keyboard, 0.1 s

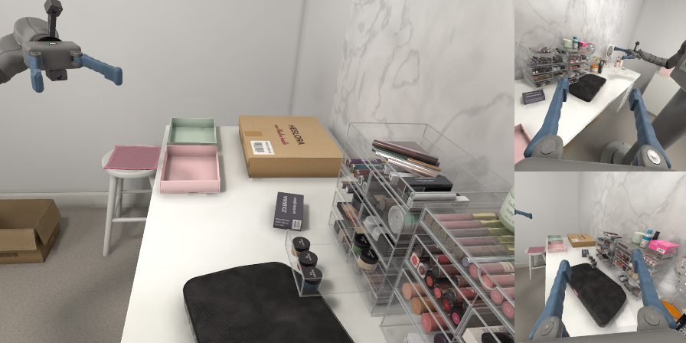R 8 199 92, 35 7 93, 90 -29 -32, 124. L -308 203 653, 68 8 -73, -73 -6 -68, 124. Camera 515, 4 50 87, 100 -7 0

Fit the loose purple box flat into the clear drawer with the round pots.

L> d22 f6 w3 i1 q2 j2
